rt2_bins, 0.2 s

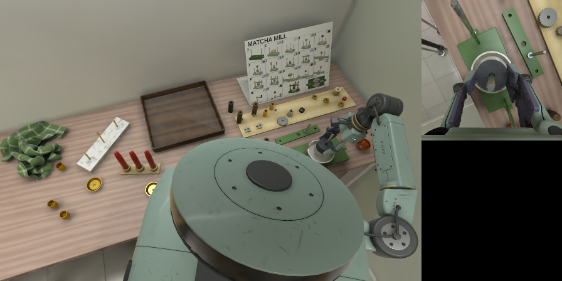R 545 -297 93, -1 31 -95, 100 2 -1, 53. Base. Camera 11 53 941, 50 8 -86, 14 -99 -1

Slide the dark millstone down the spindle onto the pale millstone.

0 128 128 127 128 128 128 120 128 128 128
